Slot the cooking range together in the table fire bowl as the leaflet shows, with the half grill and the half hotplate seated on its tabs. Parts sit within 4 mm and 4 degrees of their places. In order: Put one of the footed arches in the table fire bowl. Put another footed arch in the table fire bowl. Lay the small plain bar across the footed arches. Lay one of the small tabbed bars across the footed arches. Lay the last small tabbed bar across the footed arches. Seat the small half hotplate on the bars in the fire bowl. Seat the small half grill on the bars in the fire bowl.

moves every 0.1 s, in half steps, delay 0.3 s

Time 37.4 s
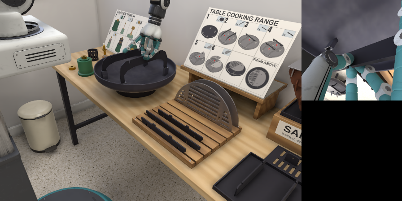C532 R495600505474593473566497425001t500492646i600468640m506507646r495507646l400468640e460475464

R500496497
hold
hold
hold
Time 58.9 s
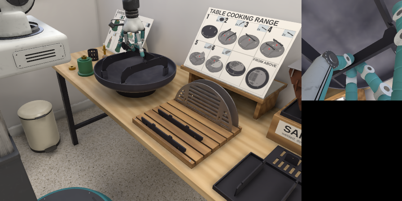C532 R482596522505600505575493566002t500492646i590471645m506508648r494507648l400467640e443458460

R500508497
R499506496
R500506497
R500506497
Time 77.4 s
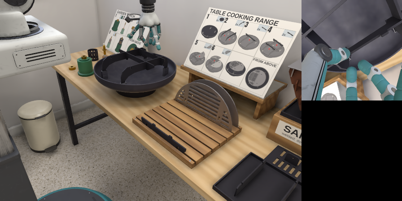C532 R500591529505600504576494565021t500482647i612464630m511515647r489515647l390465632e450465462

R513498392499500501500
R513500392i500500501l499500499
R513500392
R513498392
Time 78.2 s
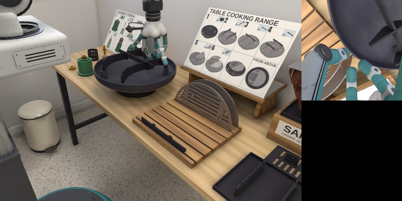C532 R506590481504600504576495565021t500482647i612464630m511515647r489515647l389464631e452449440

R511518396
R511532399
R512544403
R511556410
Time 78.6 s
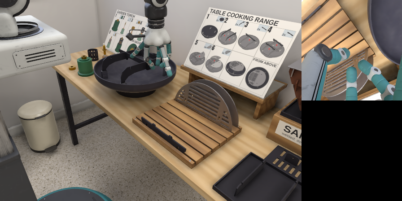C532 R508592458504600504576495565021t500482647i612464630m511515647r489515647l389464631e453446430

R507564415
R509570420500500500500
R510572424
R508570428
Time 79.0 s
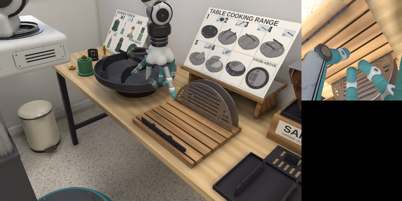C532 R510601440504600503576495565021t500482647i612464630m511515647r489515647l389464631e461449422

R505566434
R504554445
R502540458
R501520477
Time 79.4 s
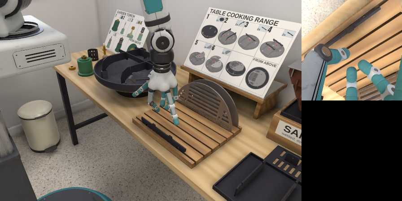C532 R512618422503600504576495565021t500482647i612464630m511515647r489515647l389464631e473459416

R499506493
hold
R497498500
hold
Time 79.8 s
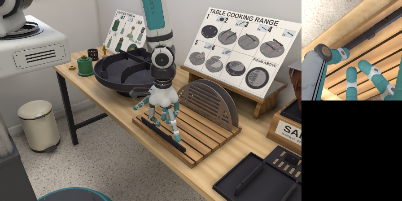C532 R513626415503600504576495565021t500482647i612464630m511515647r489515647l389464631e480466410

hold
hold
R499498501
hold
R497498500
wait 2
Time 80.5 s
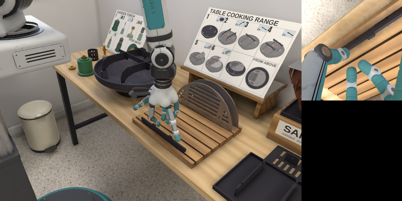C532 R513626415503600503576495565021t500482647i612464630m511515647r489515647l389464631e480466410

R497516500
R497536500
R497546500
R499546499499500499500
R499540499
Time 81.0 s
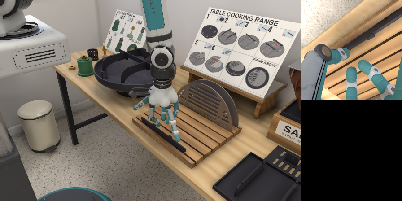C532 R513627415503600503576495565021t500482647i612464630m511515647r489515647l389464631e481467411

R497532500
R499516499
hold
R499498499
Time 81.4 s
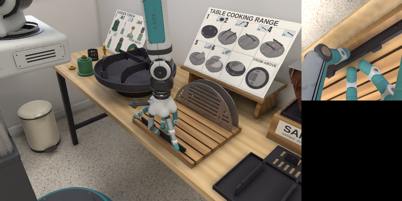C532 R513637415504600503576496565021t500482647i612464630m511515647r489515647l389464631e486475411

hold
Rt500503500m499498500r501499500
Rt500506500m497496500r503496500
Rm497496500
Rt500506500m496495500r503496500
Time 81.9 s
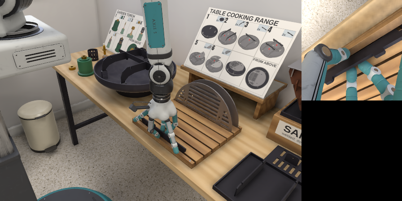C532 R513639415504600503576495565021t500482647i612464630m511515647r489515647l389464631e487477411

Rt500506500m496495500r504495500
Rt500506500m496495500
Rt500506500m496494500r504495500
Rt500502499m498497499r502498499
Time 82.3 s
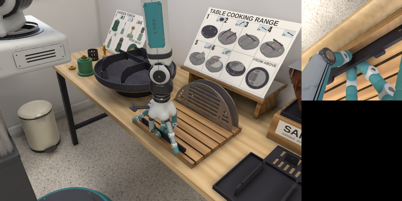C532 R513639415504600503576495565011t500488647i612464630m508511647r491512647l389464631e487477411

Rt500510493i499500500m494492493r506492494l500500499
Rt500518487i497501503m490486488r510487489l503501502
Rt500523484i494502505m487482485r513483486l506502505
Ri494502505m487483486r512484487l506502505
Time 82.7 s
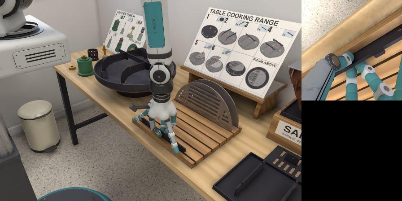C532 R513639415504600503576495565005t500491649i612464630m507509649r493509649l389464631e487477411

Rt500521485i494502505l504501503
Ri494502505l502501502
Ri495502504l501500501
R497494500
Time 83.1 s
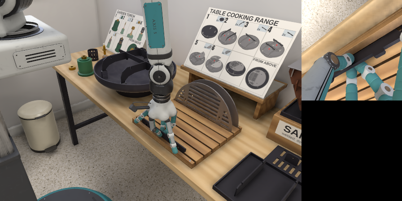C532 R513639415504600503576495565002t500493647i606466635m506508647r494508647l397467638e487477411

R497478500
R499460499
R499442499
R499428499
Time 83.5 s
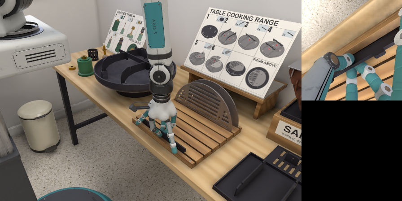C532 R513639415504600503576495565002t500493646i601468640m506508647r494508647l399467640e487477411

R497412500
R497398500
R495394507
R489396518
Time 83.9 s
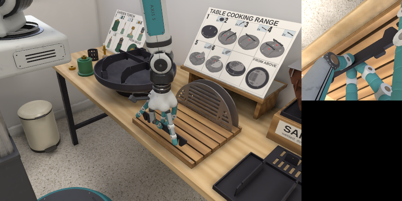C532 R513630415504600503576495565002t500493646i600468640m506508647r494508647l401468640e481468411

R477410540
R464426562
R456448580
R453466588
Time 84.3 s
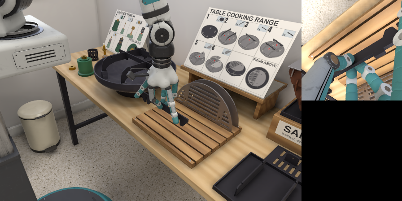C532 R512606417504600503576495565002t500493646i600468640m506508647r494508647l401468640e466451411

R450478591
R448484592503500500500
R448490592m487482486
R448494592
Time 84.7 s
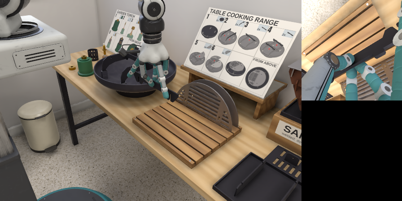C532 R504595433504600502576495565002t500493646i600468640m506508647r494508647l401468640e453443418

R447498593
R448498595
R450500594
R450500594503500500500
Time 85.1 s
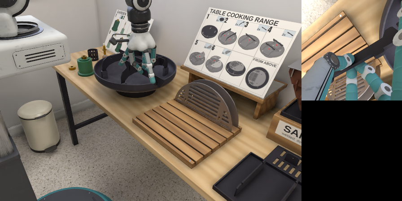C532 R493592453505600503576495565002t500493646i600468640m506508647r494508647l401468640e446441426

R450500594
R448498592
R450500594
R451500592503500500500
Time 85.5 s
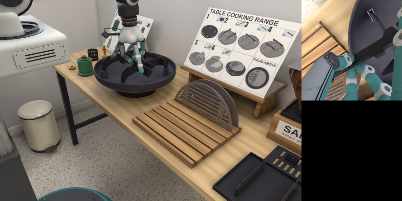C532 R482593474505600503576495565002t500493646i600468640m506508647r494508647l401468640e441442436

R454500584
R461500573
R472508552
R483514532m487482485r511485488
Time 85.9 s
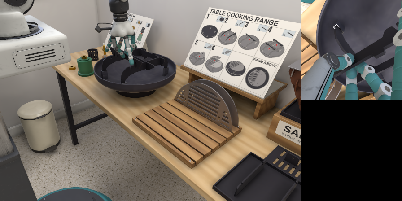C532 R472593494505600503576494564002t500493646i600468640m506508647r494508647l401468640e437445446

R492510512
hold
hold
hold
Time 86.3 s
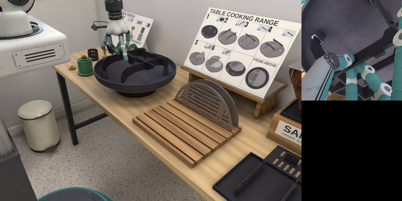C532 R465595507505600503576494564002t500493646i600468640m506508647r494508647l401468640e435449453

hold
hold
R502498496
hold
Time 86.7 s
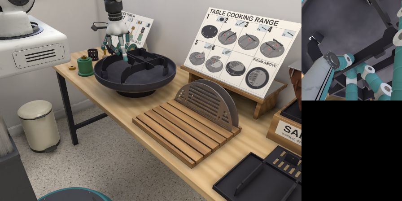C532 R465596507505600504576494564002t500493646i600468640m506508647r494508647l401468640e435449453

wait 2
R499498496
R499498496500498500500
R499502496
R499506496
R500508497
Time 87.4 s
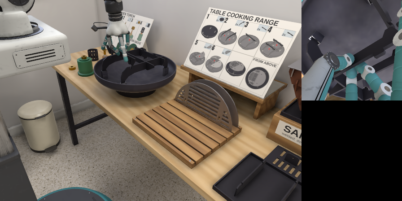C532 R465596507505600504576494564002t500493646i600468640m506508647r494508647l401468640e435449454

R500506497t500520486m487481484
R500506497
R500508497
R500508497
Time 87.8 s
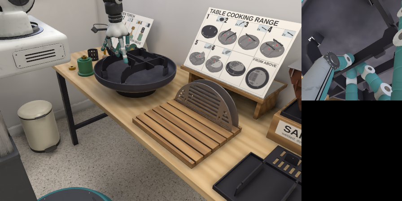C532 R465598507505600504576494565002t500493646i600468640m506508647r494508647l401468640e436450455

R500508497499500501500
R500508497
R499508499
R499506499
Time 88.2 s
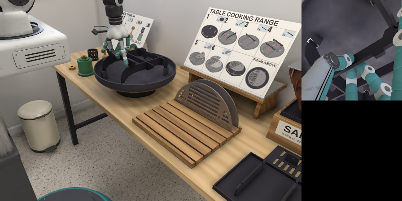C532 R465600507505600504576494565002t500493646i600468640m505508647r494508647l401468640e436451456

R500508497499500501500
R502508496
R502508496
R502508496
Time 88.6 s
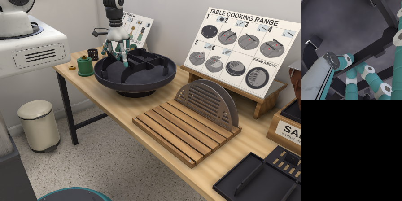C532 R465602507504600503576495565002t500493646i600468640m506508647r494508647l401468640e437453458

R499508496
R499508496r510486489
R500508497
R500508497
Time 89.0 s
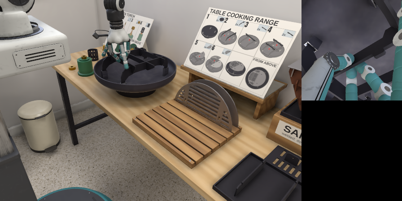C532 R465605507504600502576496565002t500493647i600468640m506508647r494508647l401468640e438455459

R500508497
R500504497
R499502496
hold
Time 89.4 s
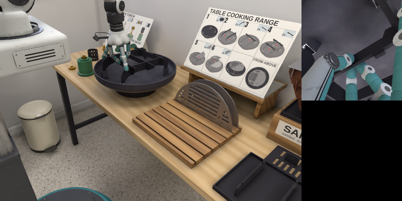C532 R465607507503600502576496565002t500493647i600468640m506508647r494508647l401468640e439456461

hold
R500496497
hold
R500498497
hold
R500496497
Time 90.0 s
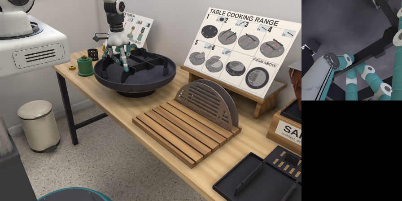C532 R465608507504600502576496565002t500493646i600468640m505508647r494508647l401468640e439456461

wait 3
R500498497t500515490m491486489r507490493l499500500
R499500496t500504497m498496497r501497498
R499502496t500499500m501500500r499500500
Rm502500500r498500500
Rt500499500m501500500r498500500l501500501
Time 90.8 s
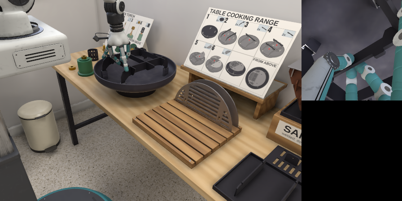C532 R465608507504600502576496565002t500493647i600468640m505508647r494508647l401468640e439456461

Rm501500500r499500500
Rt500497499m502502499r498502499l501500501
Rt500492500i505498496m504505499r496506499l495498496
Rt500490500i509497493m505507499r495508499l494498495
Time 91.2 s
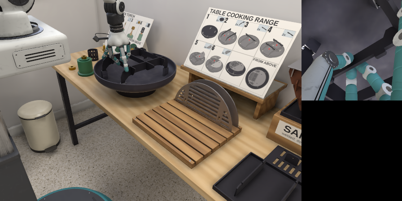C532 R465608507504600502576496565007t500491647i600468640m507510648r492510647l400468640e439457461

Rt500493500i507497494m503505499r497506500l489497491
Ri505498496m501502500r499502500l490497492
Ri505498496r501499500
Ri506498494l496499496
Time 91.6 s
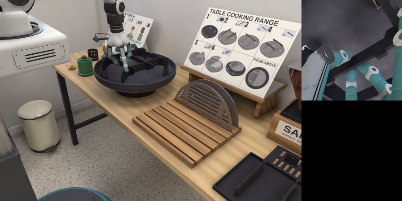C532 R465608507504600502576496565018t500484647i602467639m510513646r489514646l399467639e439457461

Rl496499496
R500496497
Ri502499498l496499497
R500496497l498499498
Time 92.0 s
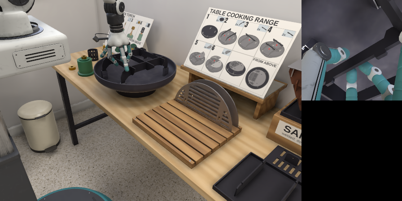C532 R465608507504600502576496565023t500481646i609465633m511515646r488516646l391465633e439457461

hold
hold
R500492497i504499496
R500468497
R500442497500502500500
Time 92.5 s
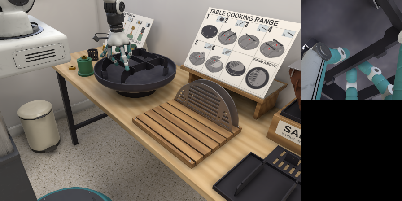C532 R465608507504600502576496565022t500481646i608465634m511515646r489515646l387463629e439456461

R500428497500514500500i506498494
R502428496501528499500
R513448491501536499500
R525472486500538497500i504499496
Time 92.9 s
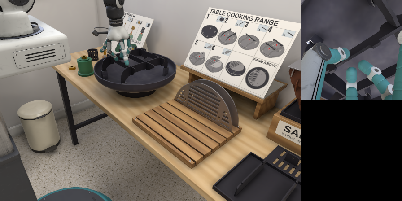C532 R465602507504600502576496565022t500481646i608465634m511515646r489515646l387463629e437453457

R536490484499540499500
R539496481500540497500i504499496
R541498480501538499500
R538498479501538499500i504499496
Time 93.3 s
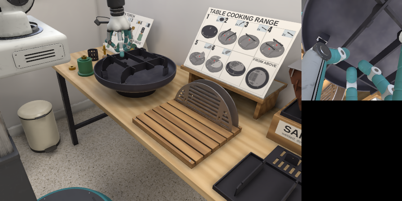C532 R469590505506600502591494541022t500481646i610464632m511515646r489515646l387463629e434447450

R538498479500540497500
R539498481500540497500
R539498481500538497500
R538498479500538497500
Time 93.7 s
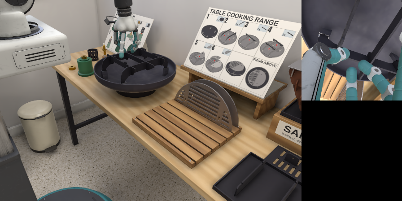C532 R478590501507600500599493513022t500481646i610464631m511515646r489515646l387463629e438447449

R539498481500538497500
R539498481500538497500
R539498481500538497500
R539498478502540496500
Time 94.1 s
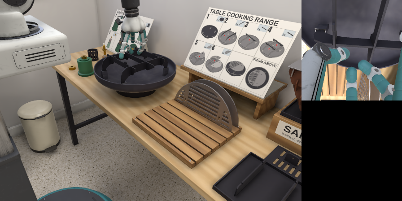C532 R486590497508600498598492483022t500481646i610464631m511515646r489515646l387463629e441448448

R539498481502540496500
R539498481501538499500
R539500481501538499500
R541498480500538497500
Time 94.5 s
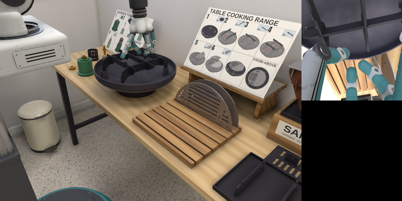C532 R495590493510599496589490455022t500481646i610464631m511515646r489515646l387463629e445449447

R538498479500538497500
R538498479500538497500
R538498479500538497500
R541498480500538497500
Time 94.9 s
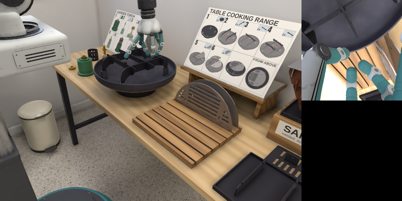C532 R502590490509599494575489435022t500481646i610464631m511515646r489515646l387463629e449451446

R539498481500540497500
R539498481500540497500
R539498481502538496500
R541500480502538496500
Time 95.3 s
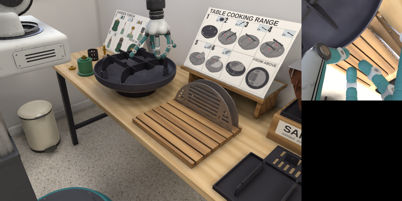C532 R511590486509599492553488416022t500481646i610464631m511515646r489515646l387463629e454453445

R538498479501538499500
R538498479501538499500
R539498481500538497500
R541498480500540497500
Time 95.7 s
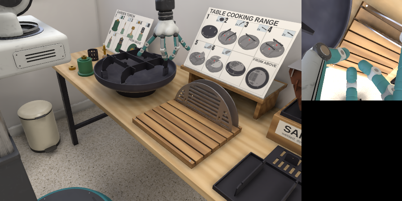C532 R520590482508599490522488403022t500481646i610464631m511515646r489515646l387463629e458456444

R539498481500538497500
R541500480500538497500
R545500478500538497500
R550504474501538499500
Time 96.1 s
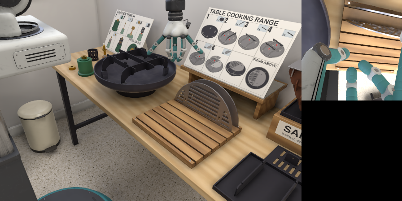C532 R529590478506599488493488401022t500481646i610464631m511515646r489515646l387463629e463459443

R557506473502538496500
R562508471500540497500
R568510468500540497500
R574514466500538497500
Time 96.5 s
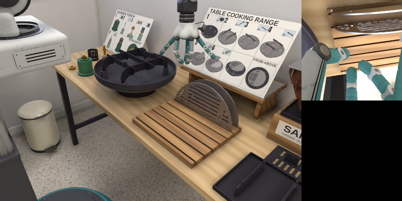C532 R539591473503599487465489407022t500481646i610464631m511515646r489515646l387463629e468463441

R576514464500536497500
R571514466500534497500
R560512471502528496500
R547508477500522497500
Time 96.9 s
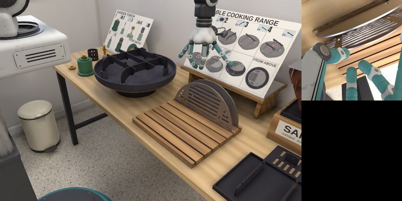C532 R554594466501599486439490421022t500481646i610464631m511515646r489515646l387463629e477472439

R523502487501512499500
R506500495
hold
R497498500499500499500
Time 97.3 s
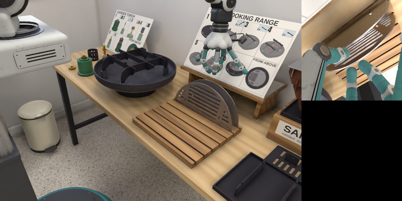C532 R567597460499599487425491435022t500481646i610464631m511515646r489515646l387463629e484483436

hold
hold
hold
hold
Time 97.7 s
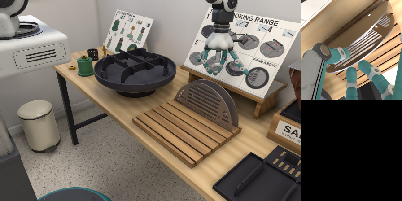C532 R567597460500599487424491435022t500481646i610464631m511515646r489515646l387463629e485483435

R497498500
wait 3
R497518500
R499540501
R499554501
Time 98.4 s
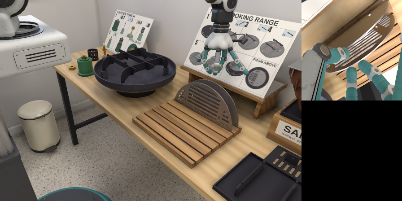C532 R567597461500599487424491435022t500481646i610464631m511515646r489515646l387463629e485483436

R499554501
R497548500
R497538497
R497520497
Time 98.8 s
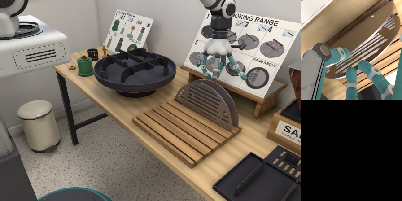C532 R567604461500599487424491435022t500481646i610464631m511515646r489515646l387463629e486488437

hold
hold
Rt500501500i502499498m499499500
Rt500504500m497496500r502497500
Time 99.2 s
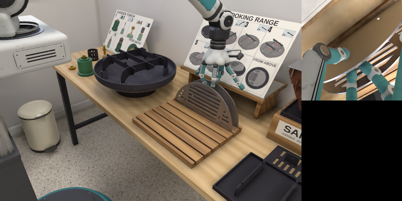C532 R566612461500599487424491435022t500481646i610464631m511515646r489515646l387463629e488493437

hold
Rt500504500m497496500r502497500
Rt500504500m497496500r503497500
Rt500504500m497496500r503497500
